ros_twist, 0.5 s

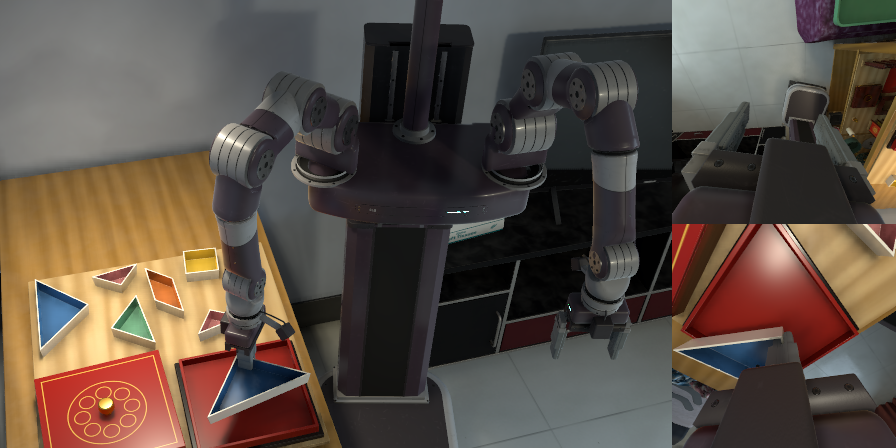R 313 -337 100, 1 -1 -100, -95 31 -1, 3. L 418 276 261, 0 0 -100, 0 -100 0, 94. Base. Camera 1481 -241 1485, -75 4 -66, 2 100 4

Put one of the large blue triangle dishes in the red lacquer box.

right_twist: {linear: {x: 0.074, y: 0.032, z: -0.028}, angular: {x: -0.05, y: -0.10, z: -0.36}}
right_gripper: {position: 0.000}
left_twist: {linear: {x: 0.000, y: 0.001, z: 0.000}, angular: {x: 0.00, y: 0.00, z: 0.00}}
left_gripper: {position: 0.094}
cmd_vel: {linear: {x: 0.000, y: 0.000}, angular: {z: 0.000}}
